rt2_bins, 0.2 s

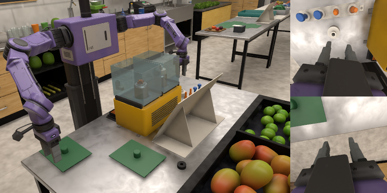R 519 -594 146, 1 0 -100, 100 0 1, 54. L 495 339 155, -1 0 -100, -30 -95 1, 40. Base. Camera 1238 -884 718, -58 68 -45, 77 64 -4

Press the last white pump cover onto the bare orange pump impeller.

0 128 128 128 128 128 128 109 127 136 104 128 128 128 146 128 128 128
